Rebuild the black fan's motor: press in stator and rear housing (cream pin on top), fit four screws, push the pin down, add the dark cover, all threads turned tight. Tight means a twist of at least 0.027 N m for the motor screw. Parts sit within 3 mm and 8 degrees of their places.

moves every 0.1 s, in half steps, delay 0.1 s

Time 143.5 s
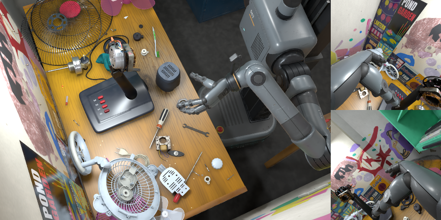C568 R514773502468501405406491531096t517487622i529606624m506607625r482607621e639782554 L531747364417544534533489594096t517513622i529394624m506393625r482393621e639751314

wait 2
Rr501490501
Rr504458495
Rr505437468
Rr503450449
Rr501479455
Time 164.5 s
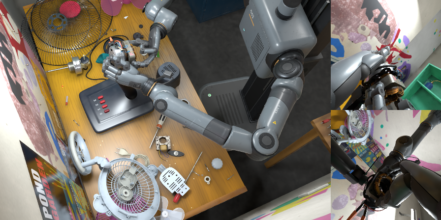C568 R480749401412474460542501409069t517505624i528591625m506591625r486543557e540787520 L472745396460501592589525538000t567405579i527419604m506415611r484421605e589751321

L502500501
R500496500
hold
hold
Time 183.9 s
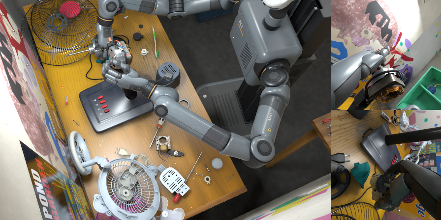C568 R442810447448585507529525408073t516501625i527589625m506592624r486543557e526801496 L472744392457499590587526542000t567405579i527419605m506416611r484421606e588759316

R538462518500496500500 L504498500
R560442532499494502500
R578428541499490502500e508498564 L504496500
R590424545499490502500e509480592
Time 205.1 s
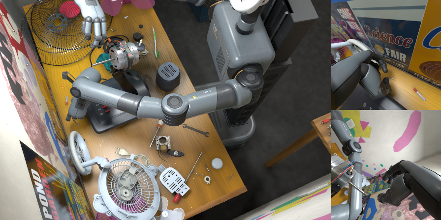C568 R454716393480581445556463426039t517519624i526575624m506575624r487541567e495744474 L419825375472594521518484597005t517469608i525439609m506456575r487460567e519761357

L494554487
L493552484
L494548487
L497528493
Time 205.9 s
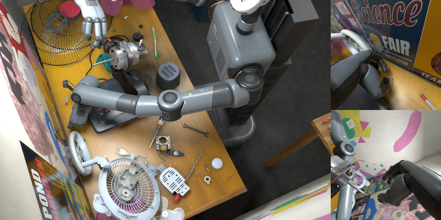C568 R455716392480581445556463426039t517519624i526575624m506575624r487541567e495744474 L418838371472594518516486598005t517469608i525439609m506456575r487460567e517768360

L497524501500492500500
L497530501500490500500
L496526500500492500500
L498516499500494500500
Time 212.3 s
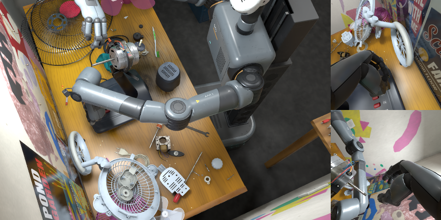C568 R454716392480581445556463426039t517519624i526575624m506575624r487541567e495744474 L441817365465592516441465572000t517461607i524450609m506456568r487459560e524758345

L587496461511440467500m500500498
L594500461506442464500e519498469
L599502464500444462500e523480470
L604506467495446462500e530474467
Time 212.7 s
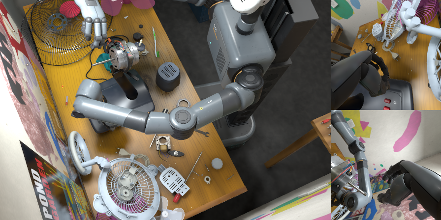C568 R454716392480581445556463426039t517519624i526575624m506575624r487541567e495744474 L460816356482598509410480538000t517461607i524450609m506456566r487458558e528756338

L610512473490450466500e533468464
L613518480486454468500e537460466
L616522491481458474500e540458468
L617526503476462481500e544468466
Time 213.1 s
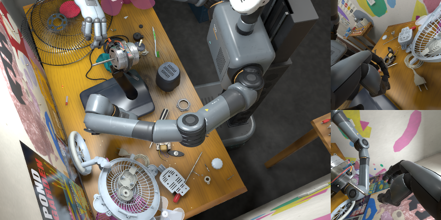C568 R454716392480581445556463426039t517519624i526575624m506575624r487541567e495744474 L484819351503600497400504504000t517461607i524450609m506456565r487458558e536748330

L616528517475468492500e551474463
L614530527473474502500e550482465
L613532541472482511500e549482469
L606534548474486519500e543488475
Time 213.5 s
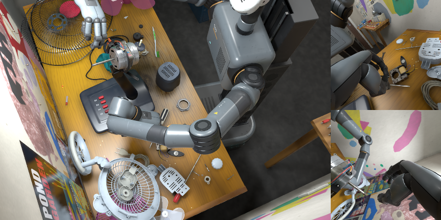C568 R454716392480581445556463426039t517519624i526575624m506575624r487541567e495744474 L509824354508597479402504482000t517461607i524450609m506456565r487458558e547743322

L584538546480492521500e528500482
L557542537487496518500
L530550520494498510500
L510554506
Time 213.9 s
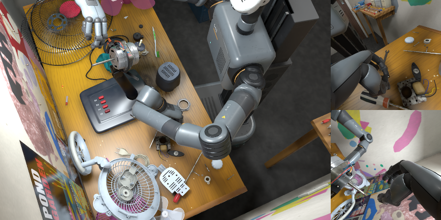C568 R455716392480581445556463426039t517519624i526575624m506575624r487541567e495744474 L525832362495594466403487478000t517461607i524450609m506456565r487458558e550744320

L502554501
L498548499t501499500i500502498m500500501r500500501
L500530500m500500502r500501502
Lt501498499
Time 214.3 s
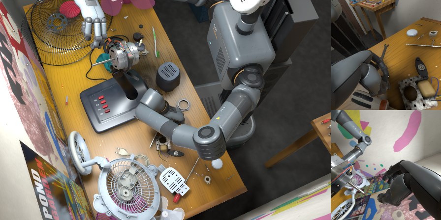C568 R454716392480581445556463426039t517519624i526575624m506575624r487541567e495744474 L525843362495594466403486478000t517461607i524450609m506456566r487458559e546749321

Lm500500502
hold
L500500500
L500508500
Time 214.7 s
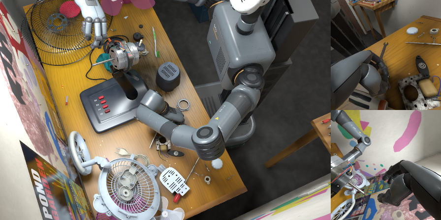C568 R454716392480581445556463426039t517519624i526575624m506575624r487541567e495744474 L525844362495594466403486478000t517461607i524450609m506456568r487459560e546749321

L500514500
L500512500
L500508500
L500506500
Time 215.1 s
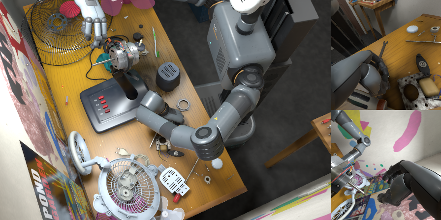C568 R454716392480581445556463426039t517519624i526575624m506575624r487541567e495744474 L525846362495594466404486478000t517461607i524450609m506456568r487459560e545750321

hold
hold
hold
Lt501499500i500501499
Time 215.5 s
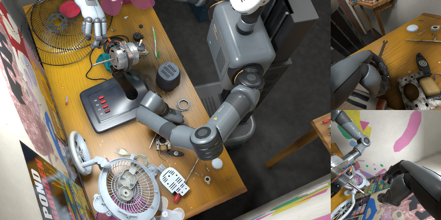C568 R454716392480581445556463426039t517519624i526575624m506575624r487541567e495744474 L525847362495594466403486478000t517461607i524450609m506456568r487459560e545750321

Lt500499500i500501500
Lt500501500i500499500
Lt500502500i500498500
Lt500503500i500497500
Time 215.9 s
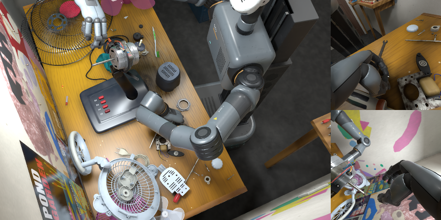C568 R454716392480581445556463426039t517519624i526575624m506575624r487541567e495744474 L525847362495594466403486478000t517462607i524449609m506456568r487459560e545750321

Lt500504500i500496500
Lt500507500i501491500m500500503r500501503
Lt500504500m500500505r500501505
Lm500500505
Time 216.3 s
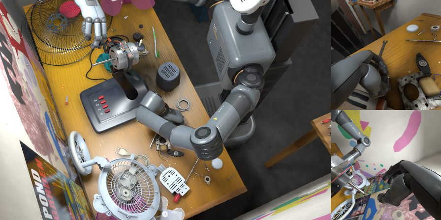C568 R454716392480581445556463426039t517519624i526575624m506575624r487541567e495744474 L525847362495594466403486478002t517468607i525442609m506456570r487460562e545750321

Lr500500503
Lm500500502r500500502
hold
hold
L502488501
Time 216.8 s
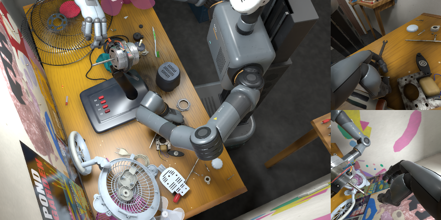C568 R454716392480581445556463426039t517519624i526575624m506575624r487541567e495744474 L525847362495594466403486478005t517469607i525439609m506456575r487460566e545750321

L502476501
L500462500
L500450500
L500444500
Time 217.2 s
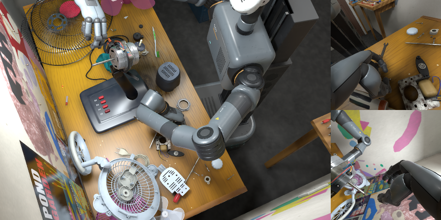C568 R454716392480581445556463426039t517519624i526575624m506575624r487541567e495744474 L525840362494594466404486478005t517469607i525439609m506456575r487460566e548747320

L500448500
L500468500
hold
hold
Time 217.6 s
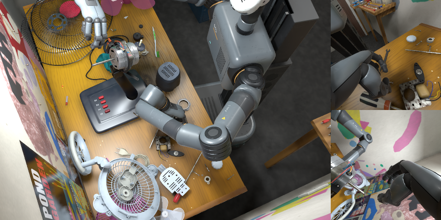C568 R455716392480581445556463426039t517519624i526575624m506575624r487541567e495744474 L525832362494594466404486478005t517469607i525439609m506456575r487460566e551744319

hold
hold
hold
Le498494503
hold
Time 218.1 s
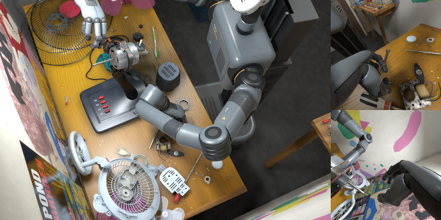C568 R454716392480581445556463426039t517519624i526575624m506575624r487541567e495744474 L525832362495594466404486478005t517469607i525439609m506456575r487460566e551744320

Re497502505 Le496492502
R500502500 L500500500
Re495500509 Le492490502
Re494500510 Le492488502
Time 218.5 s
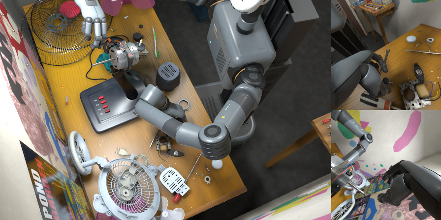C568 R454716392480581445556463426039t517519624i526575624m506575624r487541567e494744475 L525832362495594466404486478005t517469607i525439609m506456575r487460566e550742320

Re493498512 Le489486503
Re494500510 Le489488503
Re494498510 Le489486503
Re494498513 L500502500e489484503
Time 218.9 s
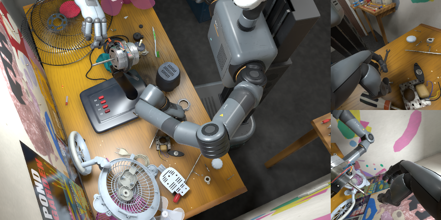C568 R454716392480581445556463426039t517519624i526575624m506575624r487541567e493744478 L525832362495594466403486478005t517469607i525439609m506456575r487460566e548739320

Re494496513 Le488482504
Re494496513 Le488482504
Re494494513 Le485482505
Re496494514 Le485480505
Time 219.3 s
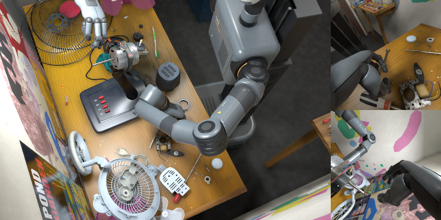C568 R454716392480581445556463426039t517519624i526575624m506575624r487541567e492742481 L525832362495594466403486478005t517469607i525439609m506456575r487460566e545735322

Re496492514 Le485480505
Re498492515 Le484480507
Re499490513 L499500502e486480508
Re500492512 Le488484504
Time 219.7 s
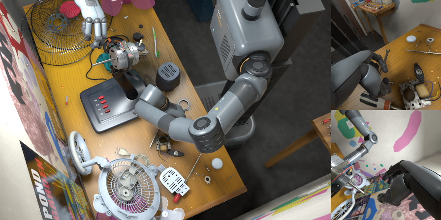C568 R454716392480581445556463426039t517519624i526575624m506575624r487541567e491740484 L525832362495594466403486478005t517469607i525439609m506456575r487460566e541731323

Re500490512 L500500500e488484504
Re502488513 Le486482508
R502502501e502488513 Le488482509
Re503490511 L500500500e489484507
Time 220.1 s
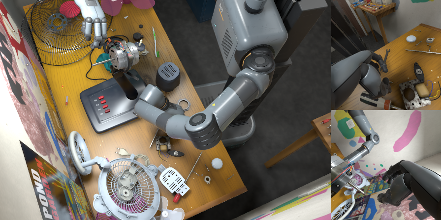C568 R454716392480581445556463426039t517519624i526575624m506575624r487541567e492738486 L525832362495594466403487478005t517469607i525439609m506456575r487460566e539727325

Re504488509 Le490484508
Re504486509 Le489484510
Re504486509 L500500500e489484510
Re504486509 Le492486509
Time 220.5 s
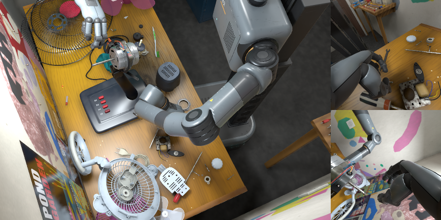C568 R454716392480581445556463426039t517519624i526575624m506575624r487541567e492735488 L525832362495594466403487478005t517469607i525439609m506456575r487460566e536724327

R500498500e505486508 Le493488508
Re505484508 L500498500e493488508
Re506484509 Le494486510
Re506484509 L500500500e493486512
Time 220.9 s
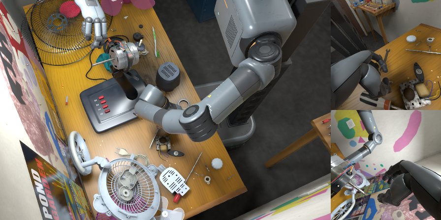C568 R454716392480581445556463426039t517519624i526575624m506575624r487541567e494732490 L525832362495594466403487478005t517469607i525439609m506456575r487460566e535721329

Re508484507 Le493486512
Re508484507 Le495488511
Re508484507 Le495488511
Re506486506 Le497490510
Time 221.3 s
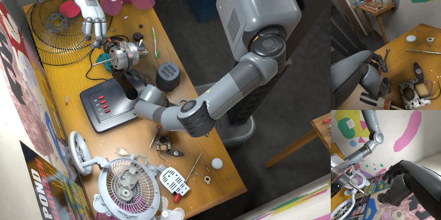C568 R454716392480581445556463426039t517519624i526575624m506575624r487541567e495729492 L525832362495594466403487478005t517469607i525439609m506456575r487460566e533719332

Re504488505 L500498500e498492508
R500498500e505488503 Le500492504
Re505490503
hold
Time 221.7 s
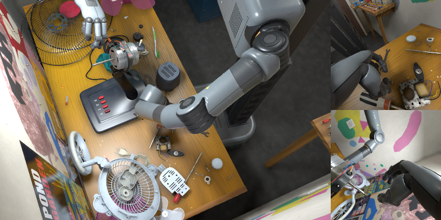C568 R454716392480581445556463426039t517519624i526575624m506575624r487541567e496726492 L525832362495594466403486478005t517469607i525439609m506456575r487460566e533717333

R502498501e502494501 Le501496503
Re502494501
L499496502
hold
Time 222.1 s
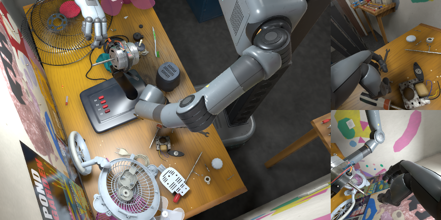C568 R454716392480581445556463426039t517519624i526575624m506575624r487541567e497725493 L525832362495594466403486478005t517469607i525439609m506456575r487460566e533717334

L500498500
hold
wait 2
R496500502 L496498502 B499500501
R491500504 L490498501 B496500503
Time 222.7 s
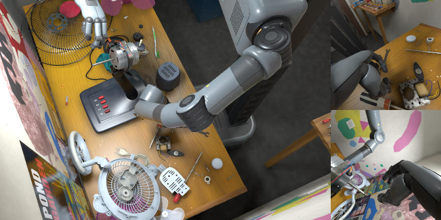C568 R454716392480581445556463426039t517519624i526575624m506575624r487541567e497725493 L525832362495594466403486478005t517469607i525439609m506456575r487460566e533717334

R486498503500502500500 L484500500 B493500506
R483496501 L480500497500502500500 B491500509
R480498502 L478498498 B489500512
R475498503500502500500 L471498498499502502500 B487500513
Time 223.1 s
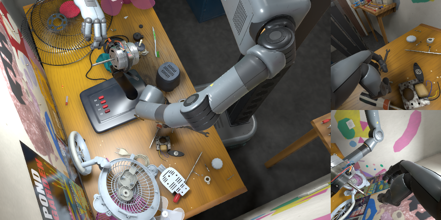C568 R455716391481581445557463426039t517519624i526575624m506575624r487541567e498724490 L526832361495594466404487476005t517469607i525439609m506456575r487460566e538718335

R469500509500504500500 L466500503500504500500 B486500514
R466498514500504500500 L460498504500506500500 B486500514
R464498518500506500500 L459498506 B485500514
R464498518499506502500 L458498507499504502500 B485500514
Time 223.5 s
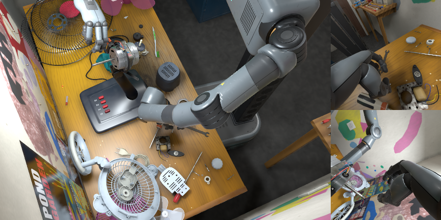C568 R455716389482581445557463427039t517519624i526575624m506575624r487541567e501721487 L527832360496594466404487475005t517469607i525439609m506456575r487460566e546719338

R467500520499506502500 L461500507500506500500 B486500513
R470500519500506500500 L464500506500506500500 B488500512
R471500520 L468500506 B489500510
R475500518500504500500 L471500508500504500500 B491500508
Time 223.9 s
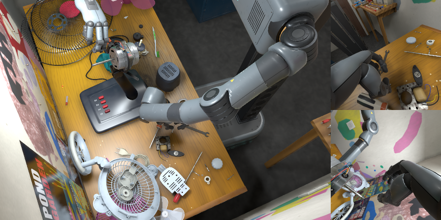C568 R456716389482581444558463427039t517519624i526575624m506575624r487541567e505720485 L527832360496594466404487475005t517469607i525439609m506456575r487460566e552722342

R482500517500504500500 L479500508500504500500 B494500505
R488500516500504500500 L488500509500504500500 B497500503
R492500514 L491500506499504502500
R494500510500502500500 L491500506
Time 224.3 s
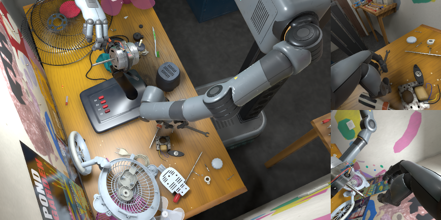C568 R455716391481581445556463426039t517519624i526575624m506575624r487541567e506720486 L526832362495594466404486477005t517469607i525439609m506456575r487460566e553723345

R498500508 L495500504
hold
R501500503 L501498503
R502500501
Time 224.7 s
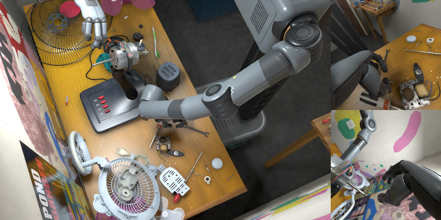C568 R455716392480581445556463426039t517519624i526575624m506575624r487541567e506720487 L525832362495594466404486477005t517469607i525439609m506456575r487460566e553723345

hold
hold
hold
R498530485 L503496495508492510500
R495558469 L503492490516486517500
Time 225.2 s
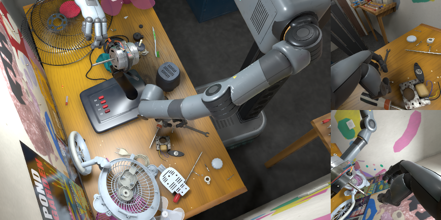C568 R454718392480581445556463426039t517519624i526575624m506575624r487541567e506721487 L525831363493594467405484475005t517469607i525439609m506456575r487460566e553722343

R495572462 L502492489520480517500
R496572460 L502494492524476515500
R494574464 L501494494522474514500
R493570465500500500500 L499492497521474512500
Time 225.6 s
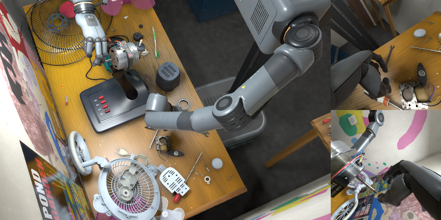C568 R453734383481581445556463426039t517519624i526575624m506575624r487541567e508726481 L526830361486597481413479456005t517469607i525439609m506456575r487460566e562719332

R495570466 L499494497522474511500
R495568466 L500496496520472510500
R494558468 L500496496519472511500
R494544471 L499494497516472512500
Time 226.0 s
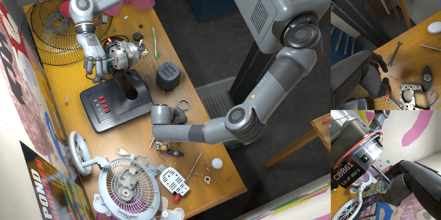C568 R451748376481581445556463426039t517519624i526575624m506575624r487541567e510728473 L525829361481598492425480436005t517469607i525439609m506456575r487460566e570720325

R495534478 L501496498516470512500
R496528484 L502496501516470512500
R497522489 L500496500514470511500
R497518493 L500496500513470510500
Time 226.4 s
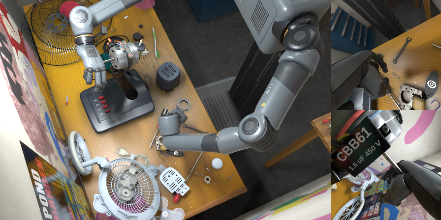C568 R451755372481581445556463426039t517519624i526575624m506575624r487541567e511727467 L525828361475597497443483420005t517469607i525439609m506456575r487460566e580721319

R497516498 L500498500513468510500
R497520501501500498500 L500498500513468510500
R492522502501504494500 L498498499513468510500
R485524505501508491500 L497500498510468511500
